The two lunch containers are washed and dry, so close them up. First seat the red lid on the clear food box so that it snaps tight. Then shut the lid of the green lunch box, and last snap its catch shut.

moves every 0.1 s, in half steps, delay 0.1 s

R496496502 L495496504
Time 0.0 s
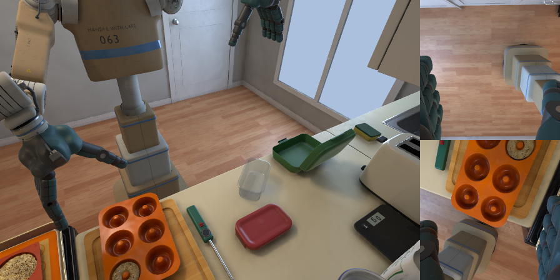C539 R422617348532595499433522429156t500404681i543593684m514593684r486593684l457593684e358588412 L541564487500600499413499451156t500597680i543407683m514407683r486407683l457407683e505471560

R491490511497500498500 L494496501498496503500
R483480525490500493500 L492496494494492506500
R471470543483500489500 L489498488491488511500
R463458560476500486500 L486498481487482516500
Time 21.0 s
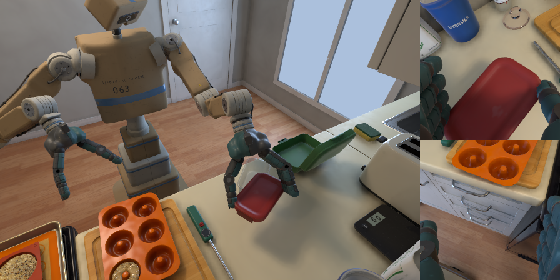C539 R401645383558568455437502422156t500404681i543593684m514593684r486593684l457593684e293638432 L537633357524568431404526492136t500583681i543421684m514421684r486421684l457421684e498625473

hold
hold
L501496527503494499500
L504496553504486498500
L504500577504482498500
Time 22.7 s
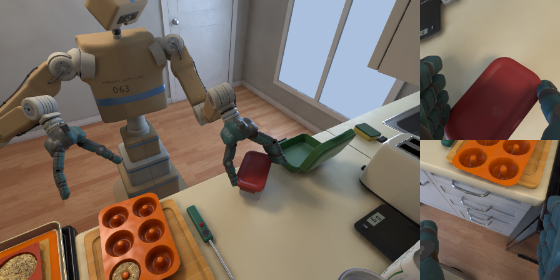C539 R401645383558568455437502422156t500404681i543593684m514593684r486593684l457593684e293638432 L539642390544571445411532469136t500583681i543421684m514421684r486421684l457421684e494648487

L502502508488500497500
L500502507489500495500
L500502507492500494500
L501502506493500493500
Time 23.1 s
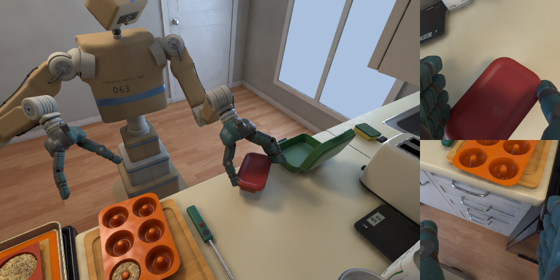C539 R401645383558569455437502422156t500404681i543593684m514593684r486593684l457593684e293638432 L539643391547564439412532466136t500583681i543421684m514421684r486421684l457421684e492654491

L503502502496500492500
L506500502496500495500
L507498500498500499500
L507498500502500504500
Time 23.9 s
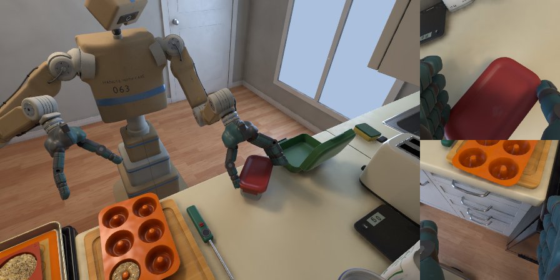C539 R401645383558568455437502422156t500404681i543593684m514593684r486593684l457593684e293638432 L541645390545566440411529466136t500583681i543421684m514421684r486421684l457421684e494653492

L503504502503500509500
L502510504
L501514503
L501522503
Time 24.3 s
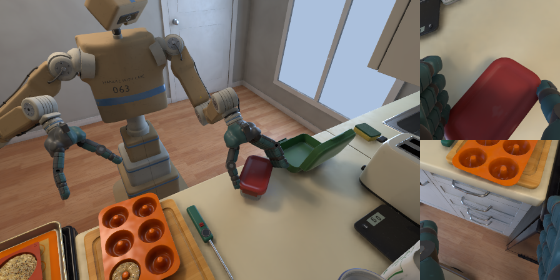C539 R401645383558568455437502422156t500404681i543593684m514593684r486593684l457593684e293638432 L541646390542568440410526466136t500583681i543421684m514421684r486421684l457420684e496651492

L501528503
L502528504
L502528504503500502500
hold
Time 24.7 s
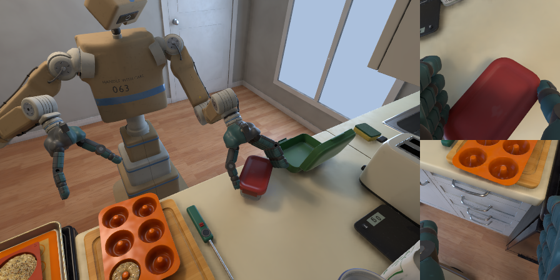C539 R401645383558568455437502422156t500404681i543593684m514593684r486593684l457593684e293639432 L541647390542568440410526466136t500582681i543420684m514420684r486420684l457420684e495652492

hold
L502532504
L502536504
L502542504
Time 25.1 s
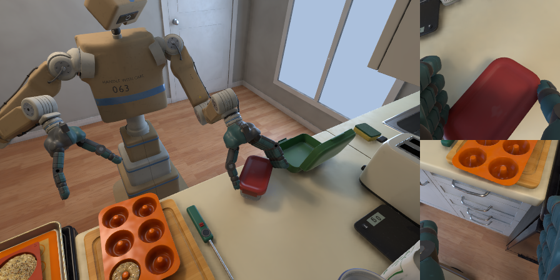C539 R401645383558568455437502422156t500404681i543593684m514593684r486593684l457593684e294639432 L541647389542568440410526467137t500582681i543419683m514419683r486419683l457419683e495652492

L504542505
L504544505
hold
hold
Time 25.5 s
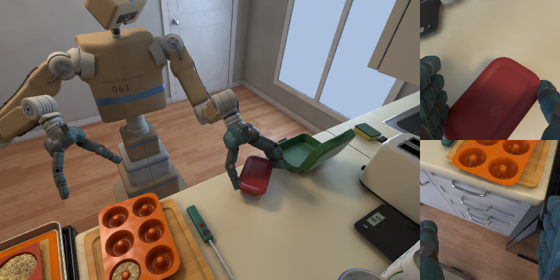C539 R401645383558568455437502422156t500404681i543593684m514593684r486593684l457593684e294640432 L541647389542568439410526467137t500581681i543419683m514419683r486419683l457419683e495652492

L504530505t500489502i500506501m500506501r500506501l500506501
L504518505t500501500i500501500m500501500r500501500l500501500
L504508505i500499500m500499500r500499500l500499500
L504498505i500501500m500501500r500501500l500501500
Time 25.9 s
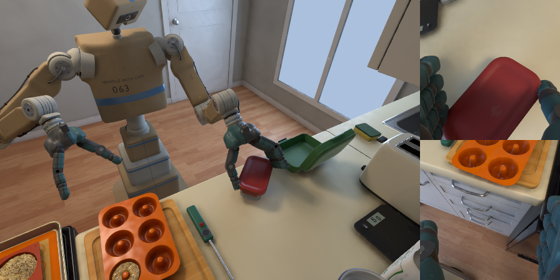C539 R401645383558569455437502422156t500404681i543593684m514593684r486593684l457593684e294639432 L541648389541569441409526467141t500584681i543418683m514418683r486418683l457418683e496651492

L501494506t500499501i500500501m500500501r500500501l500500501
Lt500500501i500499501m500499501r500499501l500499501
Lt500505501i500494501m500494501r500494501l500497501
L499496504t500507500i500495500m500495500r500495500l500495500
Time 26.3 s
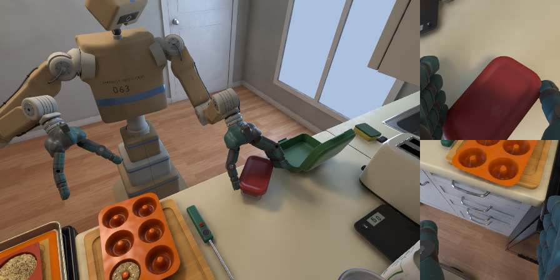C539 R401645383558569455437502422156t500404681i543593684m514593684r486593684l457593684e293638432 L541647390542569441409526467144t500586681i543415684m514415684r486415684l457415684e496651492

Lt500508500l500494500
Lt500504499l500498500
hold
L501492503i500499500m500499500r500499500l500499500
L501474503
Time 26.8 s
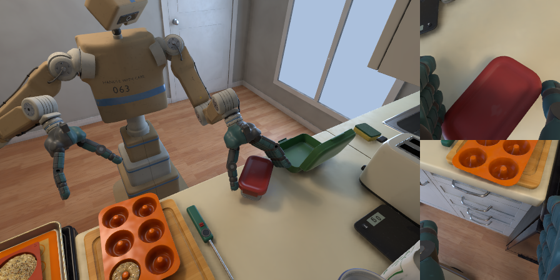C539 R401645383558568455437502422156t500404681i543593684m514593684r486593684l457593684e293638432 L541647390542569441409526467154t500592681i543412683m514412683r486412683l457412683e496651492

L501452503t500498500i500503500m500503500r500503500l500503500
L507432504504504498500t500492500i500509500m500509500r500509500l500509500
L513426509508506496500t500488500i500512500m500512500r500512500l500512500
L526432512514512490500t500489500i500512500m500512500r500512500l500512500
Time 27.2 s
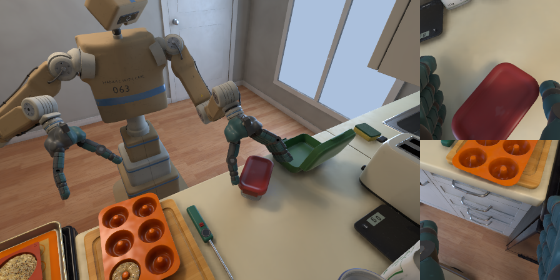C539 R401645383558568455437502422156t500404681i543593684m514593684r486593684l457593684e292638432 L542636390542569441409528469146t500588681i543416684m514416684r486416684l457416684e501643488

L538446515519520486500t500489500i500512500m500512500r500512500l500512500
L544450517523522484500t500489500i500512500m500512500r500512500l500512500
L544450517523522484500t500489500i500512500m500512500r500512500l500512500
L541450518523522484500t500490499i500512500m500512500r500512500l500512500
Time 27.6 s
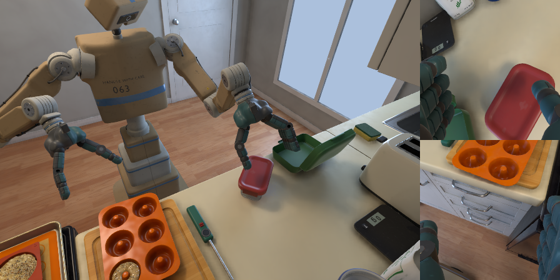C539 R401645383558568455437502422156t500404681i543593684m514593684r486593684l457593684e292638432 L550625393541574446410541487119t500576681i543431684m514431684r486431684l457431684e510631486

L541452518523522484500t500490500i500512500m500512500r500512500l500512500
L542452516522520481500t500489500i500512500m500512500r500512500l500512500
L541456518522520481500t500489500i500512500m500512500r500512500l500512500
L541464518523522484500t500489500i500511500m500511500r500511500l500511500
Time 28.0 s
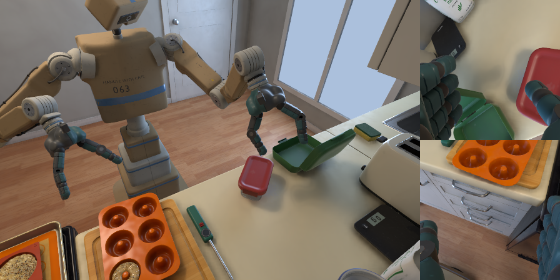C539 R401645383558568455437502422156t500404681i543593684m514593684r486593684l457593684e292638432 L559615396541577452415552511095t500565681i543444684m514444684r486444684l457444684e516619484

L541472518523522484500t500489500i500505500m500505500r500505500l500505500
L541482518521520483500t500489500i500504500m500504500r500504500l500504500
L541490518521520483500t500498500
L541496518522522481500t500491499i500506499m500506499r500506499l500506499
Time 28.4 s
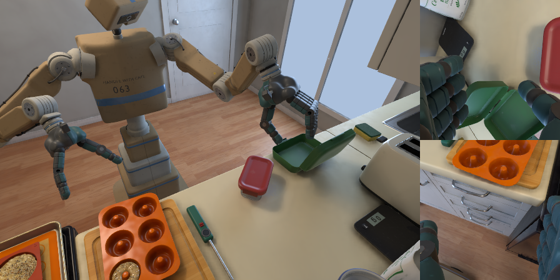C539 R401645383558568455437502422156t500404681i543593684m514593684r486593684l457593684e292638432 L568610399543580458426558534077t500555681i543452684m514452684r486452684l457452684e518611484

L541498518522522481500t500497500i500501500m500501500r500501500l500501500
L541498518521520483500t500494500i500502500m500502500r500502500l500502500
L539496516523520484500t500498500i500499500m500499500r500499500l500499500
L539498516523520484500
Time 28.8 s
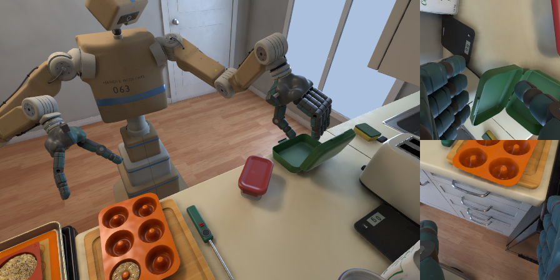C539 R401645383558568455437502422156t500404681i543593684m514593684r486593684l457593684e292638432 L578610403547581465441558556070t500550680i543455683m514455683r486455683l457455683e519607484

L535498516520520484500i500499500m500499500r500499500l500499500
L527498513513514487500
L518496509508510491500
L507496507506504494500
